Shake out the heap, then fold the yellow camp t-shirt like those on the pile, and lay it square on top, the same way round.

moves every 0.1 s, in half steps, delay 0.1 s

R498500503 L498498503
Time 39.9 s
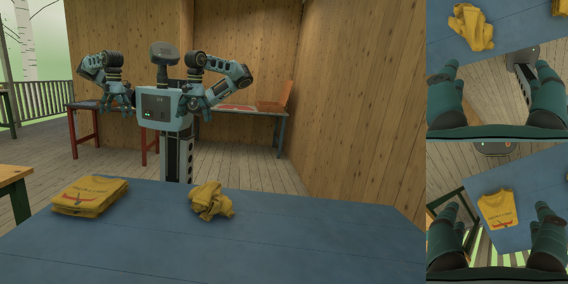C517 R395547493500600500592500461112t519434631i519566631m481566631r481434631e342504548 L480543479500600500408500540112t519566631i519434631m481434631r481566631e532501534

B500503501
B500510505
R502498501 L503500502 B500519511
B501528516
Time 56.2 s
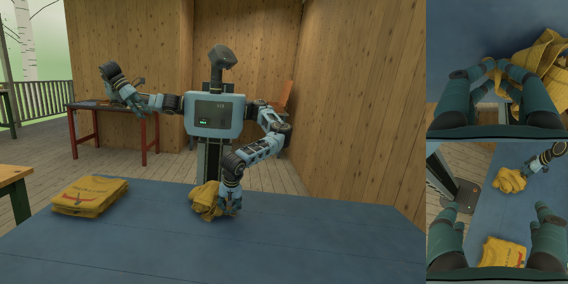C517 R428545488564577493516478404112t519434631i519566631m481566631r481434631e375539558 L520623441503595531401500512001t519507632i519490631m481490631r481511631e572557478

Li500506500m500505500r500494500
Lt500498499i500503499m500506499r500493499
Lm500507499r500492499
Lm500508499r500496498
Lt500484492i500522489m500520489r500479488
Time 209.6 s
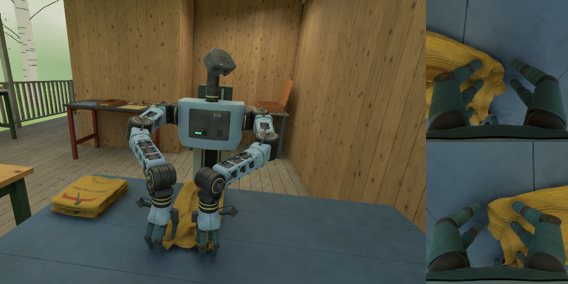C517 R465628397500600500535500594046t519469631i519531631m481531631r481469631e430556463 L500628393500600500520500402045t518531631i519470631m481469631r481531631e551561449

L500504503
Rt500501500i500499500m500499500r500501500 Lt500498500i500501500m500501500r500498500
R500504503t500505500i500495500m500495500r500505500 L500502503t500495500i500505500m500505500r500495500
R501504506 L501502506t500495500i500505500
R503504507t500505500r500505500 L500502507t500494500i500505500m500505500r500494500
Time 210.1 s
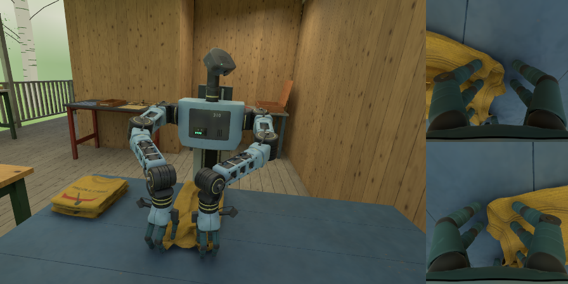C517 R466628397500600500535500594044t519470631i519530631m481530631r481470631e430557463 L500628393500600501520501402043t518529631i519471631m481470631r481530631e551561450

R501504506t500506500i500495500m500496500r500505500 L500502507t500494500i500505500m500505500r500494500
R501504506t500506500m500496500r500505500 L500502507t500494500i500505500m500505500r500494500
R501504506t500506500i500496500m500496500r500505500 L500502507t500494500i500505500m500505500r500494500
R503504507t500506500i500496500m500496500r500505500 L500502507t500494500i500505500m500505500r500494500
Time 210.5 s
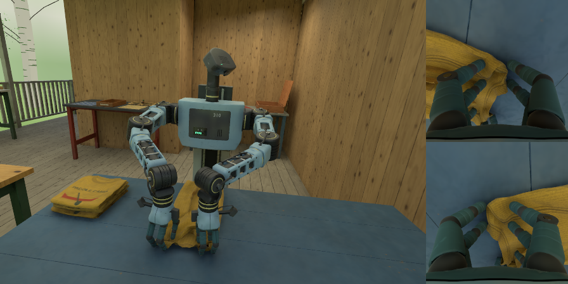C517 R466628398500600500535500594033t519477631i519526631m481526631r481476631e429557463 L500628395500600501520501402031t518522631i519475631m481475631r481523631e552561450

R501504508t500506500i500496501m500496501r500505500 Lt500494500i500505500m500505500r500494500
Rt500506500i500496501m500496501r500505500 L500504507t500494500i500505500m500505500r500494500
R501506506t500506500i500496501m500496501r500505500 Lt500494500i500505500m500505500r500494500
R501506506t500506500i500495500m500495500r500505500 L500504507t500494500i500505500m500505500r500494500
